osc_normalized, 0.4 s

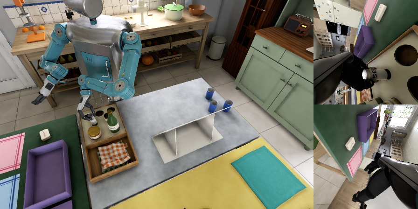R 419 -280 171, 35 -76 -55, 91 42 0, 78, tips 15 0 125, 22 93 126, 4 94 126. L 415 86 114, 16 55 -82, -96 28 0, 21, tips 15 -26 124, 21 -66 125, 4 -58 125. Base. Camera 920 658 928, -66 -20 -73, -30 95 2

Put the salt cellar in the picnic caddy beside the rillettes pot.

[0.000, 0.000, 0.000, 0.000, 0.000, 0.000, -0.62, 0.000, 0.000, 0.000, 0.000, 0.000, 0.000, 0.000, 0.000, 0.000, -0.018, 0.000, -0.090, 0.000, 0.000, 0.000, 0.88, 0.000, 0.000, 0.000, 0.000, 0.000, 0.000, 0.000, 0.000, 0.000, 0.000, 0.000, 0.000]
